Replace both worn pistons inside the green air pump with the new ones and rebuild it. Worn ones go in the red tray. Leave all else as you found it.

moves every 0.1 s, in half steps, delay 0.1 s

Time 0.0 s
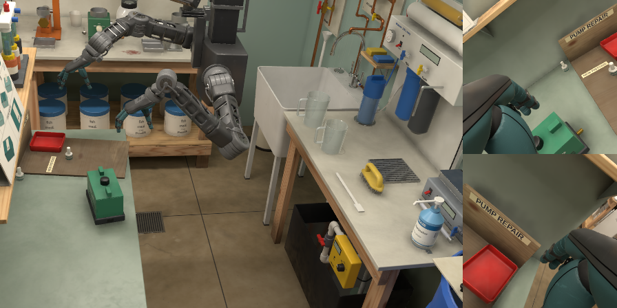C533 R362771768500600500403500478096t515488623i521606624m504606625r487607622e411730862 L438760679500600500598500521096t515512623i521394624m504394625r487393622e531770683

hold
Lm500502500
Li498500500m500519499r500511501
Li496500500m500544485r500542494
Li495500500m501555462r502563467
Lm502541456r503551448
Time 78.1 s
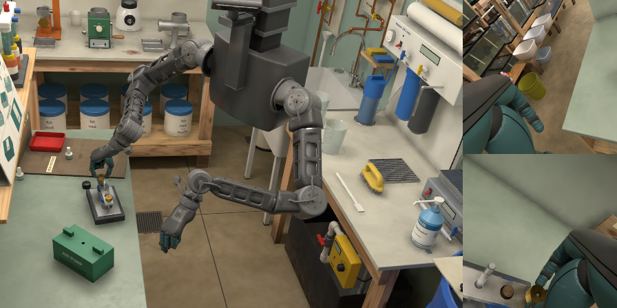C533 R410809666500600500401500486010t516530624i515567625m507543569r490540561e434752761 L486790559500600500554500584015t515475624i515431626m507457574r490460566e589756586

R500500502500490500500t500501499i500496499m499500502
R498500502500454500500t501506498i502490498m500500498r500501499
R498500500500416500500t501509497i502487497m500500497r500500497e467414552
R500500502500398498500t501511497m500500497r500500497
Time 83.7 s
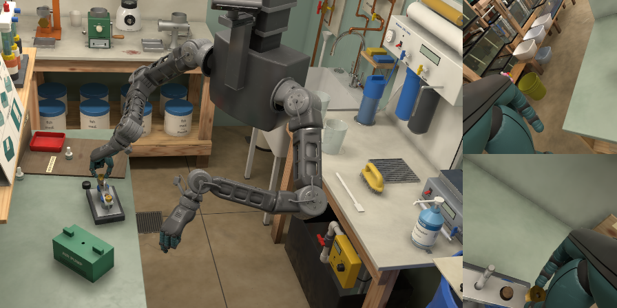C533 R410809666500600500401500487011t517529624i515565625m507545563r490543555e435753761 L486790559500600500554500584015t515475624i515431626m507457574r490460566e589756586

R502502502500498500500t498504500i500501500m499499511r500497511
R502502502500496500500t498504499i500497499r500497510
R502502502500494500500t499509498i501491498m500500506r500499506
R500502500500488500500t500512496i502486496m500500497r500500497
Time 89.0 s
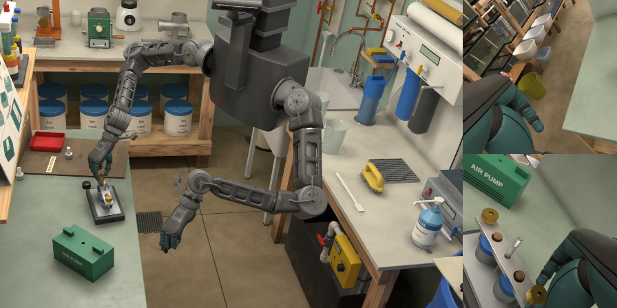C533 R410809666501600500436501423014t516527624i515567625m506543569r490540563e427731772 L486790559500600500554500584015t515475624i515431626m507457574r490460566e589756586

R500500498500606502500t499499500m500500502r500500502
R500500500500596502500m500500502r500500502
R500500500502558502500i499500500m500500502r500500502
R500500498502520500500m500500502
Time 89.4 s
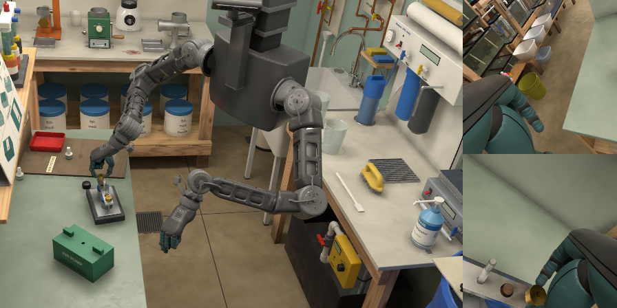C533 R410809666500600499401500483014t516526624i515567625m506543572r490540565e435751764 L486790559500600500554500584015t515475624i515431626m507457574r490460566e589756586

hold
Rm500501502
Rt499504500i500497500
hold
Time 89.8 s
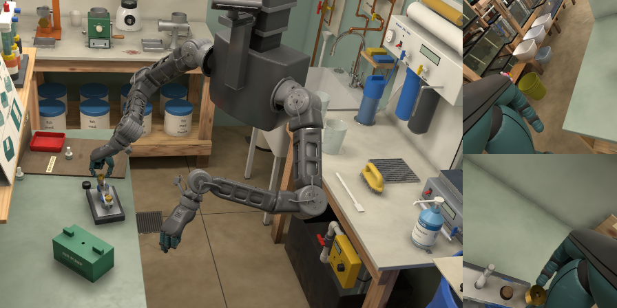C533 R410809666500600500401500487015t515526624i515568625m507543574r490540566e436754761 L486790559500600500554500584015t515475624i515431626m507457574r490460566e589756586

R500502500500496500500t500504500i501496500
Rt500504500i500501500
R500500500500486500500t500499500i501500500
R500500500500450500500t501504499i501495499m500500499e476448536
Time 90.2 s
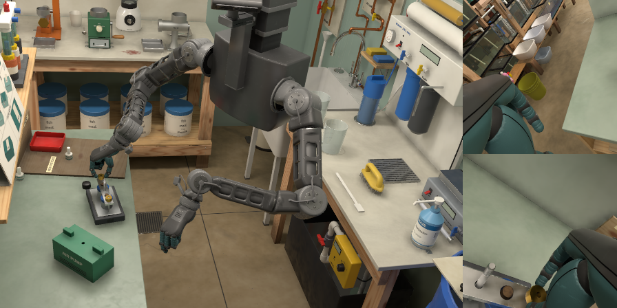C533 R410809666500600500401500485010t515529624i515566625m507544574r490540566e436753762 L486790559500600500554500584015t515475624i515431626m507457574r490460566e589756586

R500500502500414500500t501509497i501488497m500500497r500500497
R499500504500398498500t501513496i501486496
R500500502500398498500m500500497r500500497
R498500502500410500500t498512497m500500497r500500497
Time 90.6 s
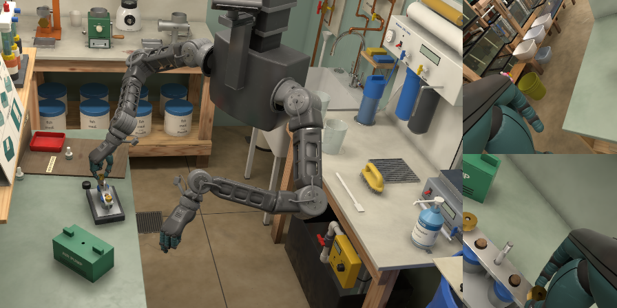C533 R410809666500600501429501430008t517531624i515564625m507544572r490540563e430739771 L486790559500600500554500584015t515475624i515431626m507457574r490460566e589756586

R498500502500420500500m500500497e471434502
R498500502498428498500m500500497r500500497e469440492
R495498503498438498500m500500497r500501497
R493500503500444500500e482474486
